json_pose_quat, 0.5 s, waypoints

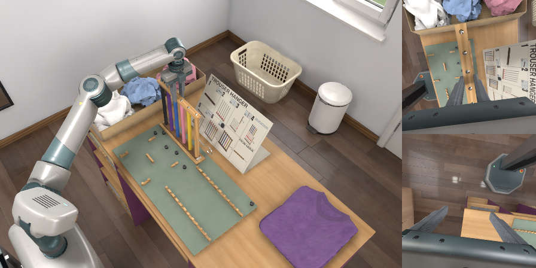R 332 -505 312, 0 0 -100, 0 100 0, 128. L 745 375 334, 0 1 -100, 100 0 0, 27. Base. Camera 143 -552 1442, 39 49 -78, 79 -62 0
{"right": {"position": [0.332, -0.505, 0.312], "rotation": [0.001, 0.000, -1.000, -0.001], "gripper": 0.128}, "left": {"position": [0.745, 0.375, 0.334], "rotation": [0.004, -0.708, -0.706, -0.001], "gripper": 0.027}, "base": [0.000, 0.000, 0.000]}

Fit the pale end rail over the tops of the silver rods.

{"right": {"position": [0.332, -0.506, 0.312]}, "left": {"position": [0.745, 0.375, 0.326], "rotation": [-0.001, -0.706, -0.708, -0.001], "gripper": 0.038}}
